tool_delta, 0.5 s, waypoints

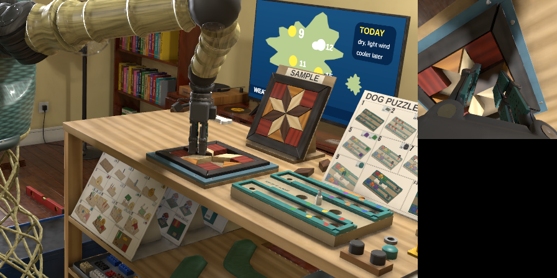R 2 536 1734, 0 100 0, 9 0 100, 37. Base. Camera 1486, 2 28 96, 100 -7 0

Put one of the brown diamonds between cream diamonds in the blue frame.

R500501500500500501510 B500500500
